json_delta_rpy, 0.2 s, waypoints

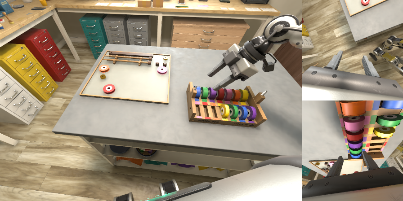R 398 -335 100, 18 42 -89, -97 23 -9, 60. L 335 327 217, 31 -15 -94, -79 -59 -17, 61. Base. Head -14 52. Camera 112 -19 428, 60 -15 -79, -24 -97 0

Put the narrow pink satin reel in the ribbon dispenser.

{"right": {"position": {"x": 38.4, "y": 27.6, "z": 18.0}, "rotation": {"roll": -17.1, "pitch": 0.5, "yaw": 6.0}}, "left": {"position": {"x": 0.2, "y": 0.3, "z": -0.3}, "rotation": {"roll": 0.1, "pitch": 0.1, "yaw": 0.5}}, "base": {"forward": 0.1, "left": 0.0, "turn_left": 0.0}}
